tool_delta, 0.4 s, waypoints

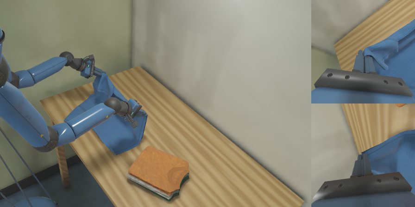R 0 1029 1167, 57 62 54, -54 78 -32, 3. L -228 1028 1472, 75 59 29, -3 48 -88, 6. Base. Camera 2016, 4 64 77, 100 -6 0

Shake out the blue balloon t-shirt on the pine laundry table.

R528518471500502502501 L514532489498502502499 B526514514
